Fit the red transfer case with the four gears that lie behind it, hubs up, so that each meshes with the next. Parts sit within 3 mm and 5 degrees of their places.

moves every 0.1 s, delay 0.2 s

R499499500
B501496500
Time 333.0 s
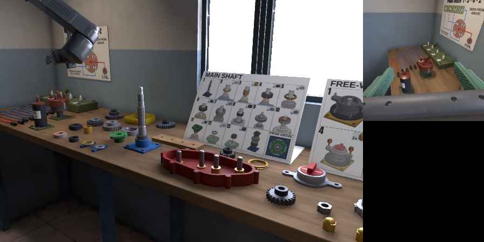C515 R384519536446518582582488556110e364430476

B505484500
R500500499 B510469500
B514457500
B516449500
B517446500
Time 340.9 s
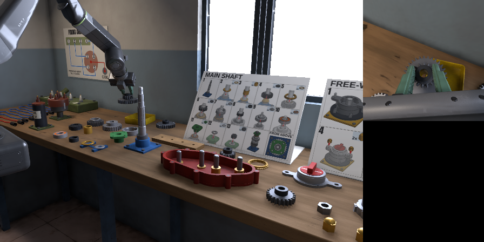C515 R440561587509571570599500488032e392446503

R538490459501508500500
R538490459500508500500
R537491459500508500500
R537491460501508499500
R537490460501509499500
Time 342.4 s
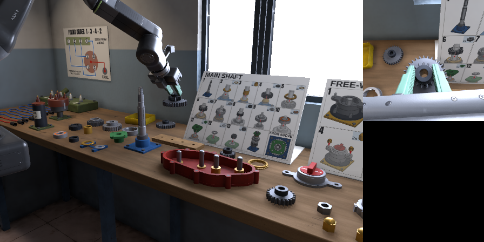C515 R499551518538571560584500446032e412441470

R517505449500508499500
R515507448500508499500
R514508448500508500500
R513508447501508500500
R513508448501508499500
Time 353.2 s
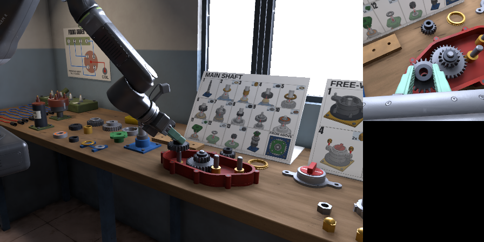C515 R500577461563568537551500414032e426449440

hold
R499499499
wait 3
R499501501
R500504501
R500507500501499500500
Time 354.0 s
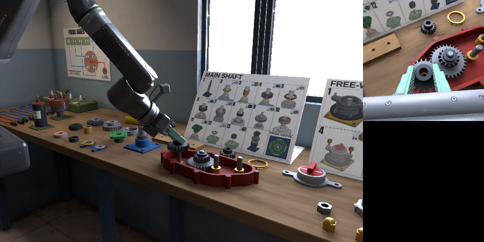C515 R500578461563568537551500414032e427450440

R499507500
R498510500500500500500
R498512500
R499513500
R499512499
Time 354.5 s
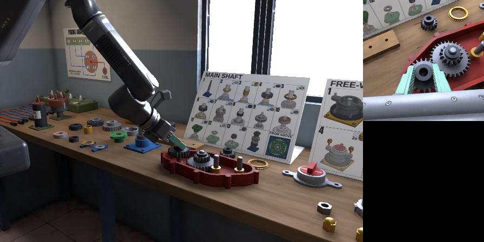C515 R500583461563569537551500414032e431454439

R498509499
R498507500
hold
hold
hold
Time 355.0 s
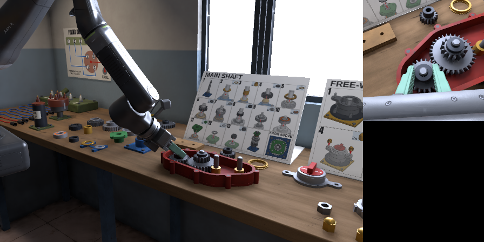C515 R500588461563568538551500414032e434458438

R499500500500500500514
hold
hold
hold
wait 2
R499498501
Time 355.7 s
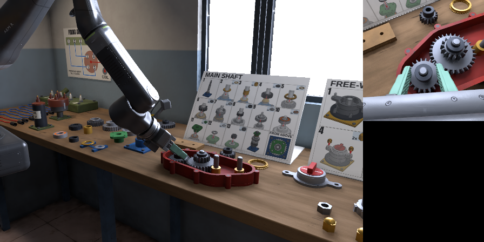C515 R500589461562568538551500414046e434458438

R499493501
R499487502
R500475505500499500504
R501465510500498500500
R502459520500497500500
R503460531499495500500
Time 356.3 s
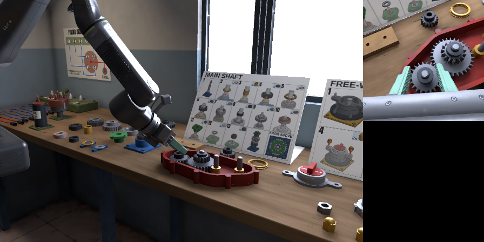C515 R501581462562568538552500415046e428451441

R504467542499493500500
R504475549500492500500
R504480552500491500500
R504483554500491500504
R503484554500491500500
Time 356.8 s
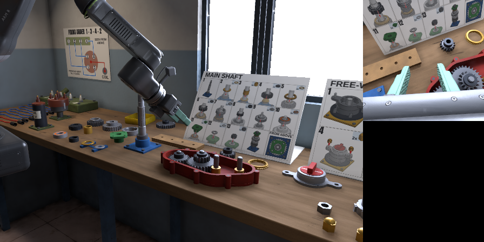C515 R503563485556569546563500422050e419443455

R501485554500491500500
R499487555500492500500
R496490556500492500500
R491494555500491500500
R487498554500491500500
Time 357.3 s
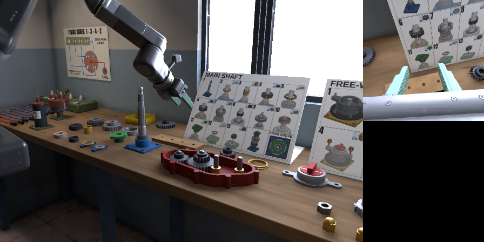C515 R504557512549569553574500432054e416444470

R482503553500491500500
R478507551500492499500
R477511549500492499504
R477515548500492500500
R479520543500493500500
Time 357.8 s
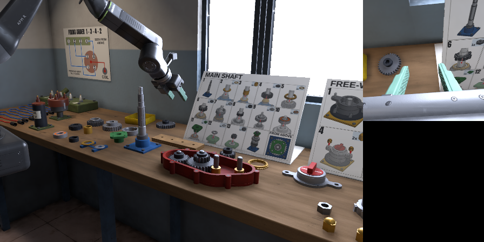C515 R496559540540570560583500445054e414448483

R481523537500494500500
R485524529500495500500
R488524523500496500500
R490525519500497500500
R491526518500497500500
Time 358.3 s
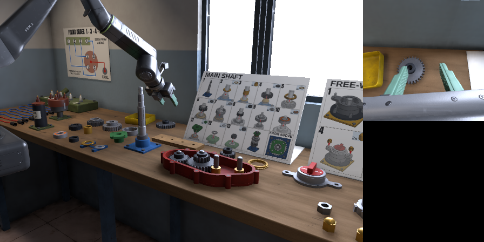C515 R486572562532570564589500455058e415457495

R491526518500497500503
R491525517
R493519512500498500500
R495512508
R497505503501499500495
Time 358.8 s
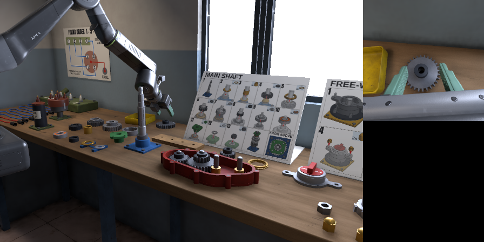C515 R482585570530571564591500459061e418467503

hold
R500499499500500500500
hold
hold
hold
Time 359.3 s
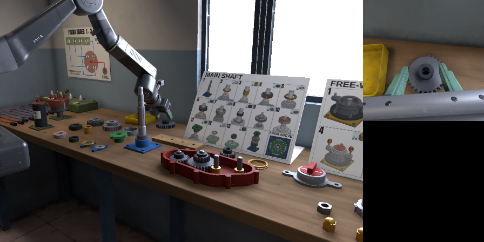C515 R481587572529570565592500460056e419468504

R500503501500500500494
R502508502500500500488
R503510502
R502509501
R501505501
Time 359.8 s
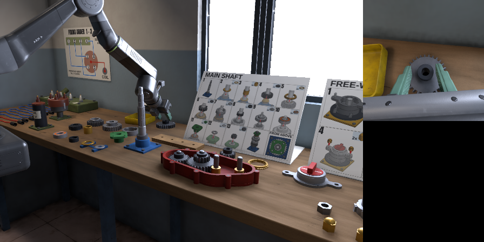C515 R482589573529570565592500460044e420471505

hold
hold
R499499499500500500466
hold
hold
hold
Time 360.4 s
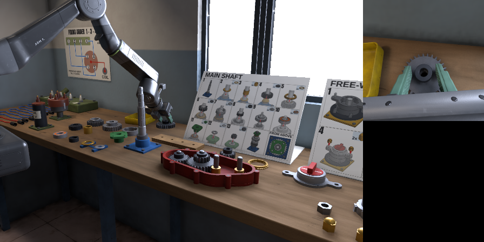C515 R483591573529570565592500460043e421472505

hold
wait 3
R500495497
R501488493500501500500
R502475487500502500500
R504463482501502499500
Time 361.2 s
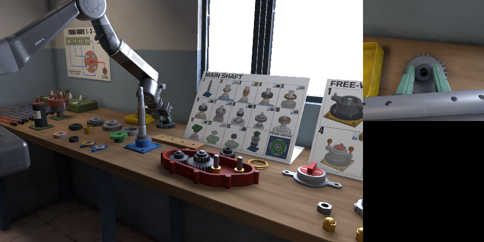C515 R483590572529571564591500459032e420471504

R505454475501503499500
R507452470501505499500
R510454465500505500500
R512459461500506500500
R515465456500507499500
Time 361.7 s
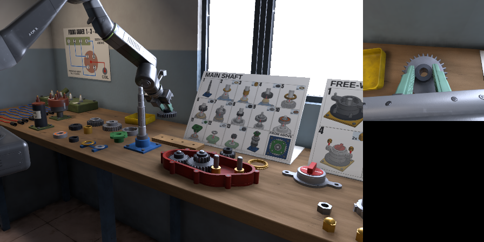C515 R485571560533570563589500454032e414454493

R516471452501508499500
R518477450501509500500
R519481449500509500500
R519486447500509499500
R520490446500510499500
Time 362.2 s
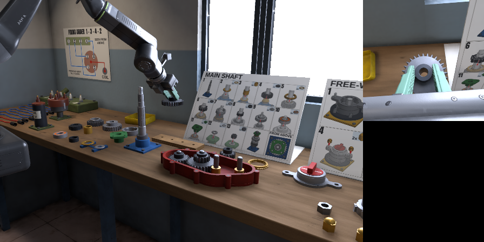C515 R494556536541571558582500442032e411444478

R520496446500510500500
R520501447500510500500
R519505446500510499500
R518507446500510499500
R517508446500509500500
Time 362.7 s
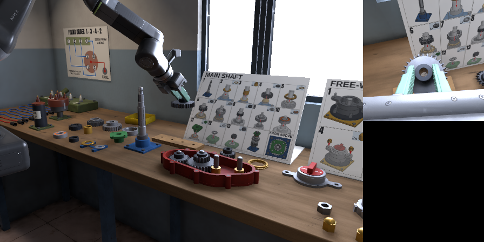C515 R505555507550571550570500429032e415442466

R516509447500509500500
R516509447500510499500
R515509446500510499500
R515508446501510499500
R515508446500509500500
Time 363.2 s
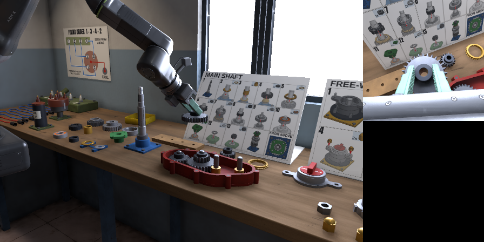C515 R515561479559571540556500417032e422446454

R514509446500509500500
R514510448500509499500
R512512453500508499500
R510511461500506500500
R506509474500505500500
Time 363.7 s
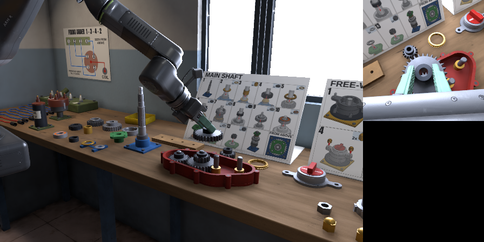C515 R525568448565570529541500409032e429452441

R503505485
R500501494500501499500
R499498498
hold
hold
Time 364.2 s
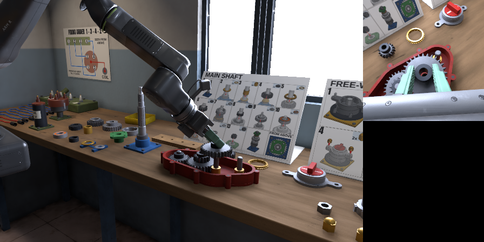C515 R527572440566570526536500407032e432455437

R499500500
R499503500
R499506500
R499506500
R499508500
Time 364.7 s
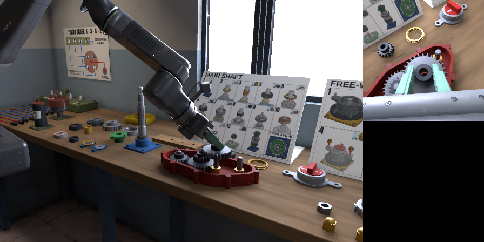C515 R527575440566570526536500407032e433457437

R498511500
R498512500
R498511499
R498508499
R498506500
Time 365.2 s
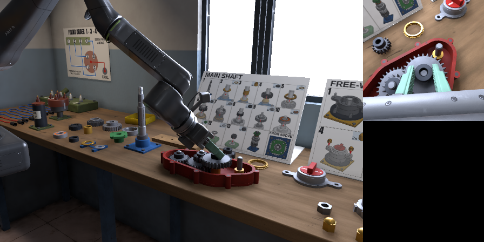C515 R527582440566570526536500407032e436461436

hold
hold
R499500500500500500514
hold
hold
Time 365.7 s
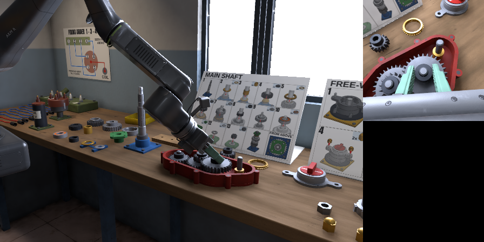C515 R527584440566570526536500407032e438463436

hold
R499498500
R498494500
R498489501500500500503
R498480505500499500500
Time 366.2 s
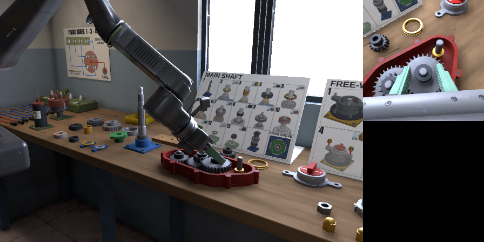C515 R527583440566570526536500407046e437462436

R500473510
R504473521500497499500
R509479531500495499505
R514489540500494500500
R516498545500493500500
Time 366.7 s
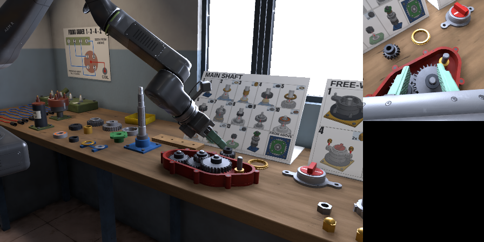C515 R530571450565570529541500409054e433456442

R516507546500493500500
R514512542500494499500
R511516534500495499500
R508519526501497500505
R506521520501498500500
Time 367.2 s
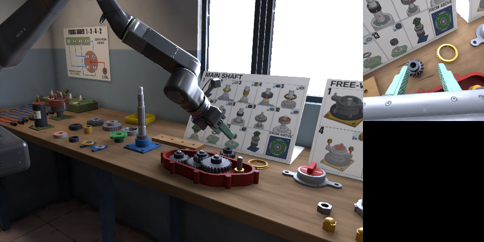C515 R538576471562570536551499414054e438464453

R505521516500498499500
R503517510500498499500
R500512506500499500497
hold
R499501501
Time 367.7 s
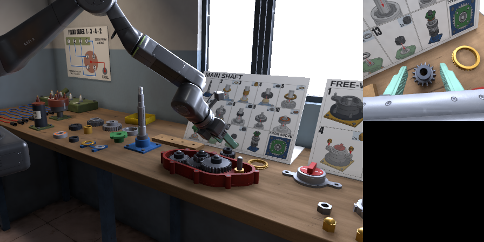C515 R540586478561570538553500415059e443473457

R499499500500500499507
hold
hold
hold
hold
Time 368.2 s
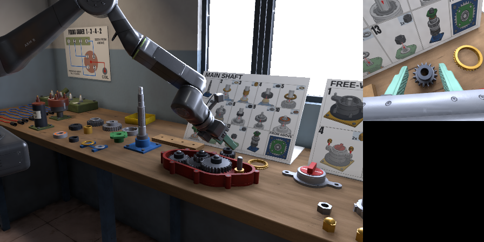C515 R540587478561570538553500415056e443473457

hold
hold
R500503500500500500494
R502508501500500500488
R502510501
R502509501
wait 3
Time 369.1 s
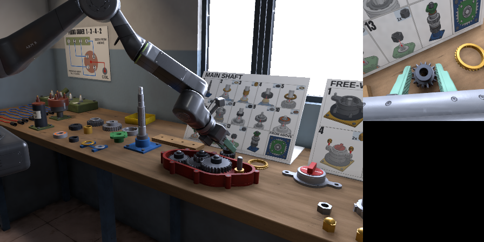C515 R542591479561570538553500415044e446477457

R499499500500500500466
hold
hold
hold
hold
